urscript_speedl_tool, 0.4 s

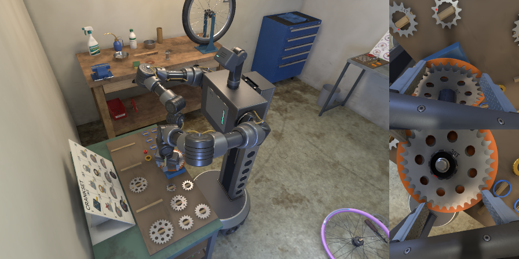R -72 951 853, -3 99 -17, -98 0 19, 90. L -96 952 739, 3 98 17, -98 -1 20, 90. Base. Camera 1905, 3 68 73, 100 -4 0

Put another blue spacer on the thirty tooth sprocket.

speedl(in_tool([0.001, 0.083, -0.078, 0.01, -0.14, -0.16]), a=5) # right
rq_move(46) # right
speedl(in_tool([0.071, -0.015, -0.092, 0.02, 0.06, 0.02]), a=5) # left
rq_move(0) # left
set_base([0.000, 0.000, 0.000])
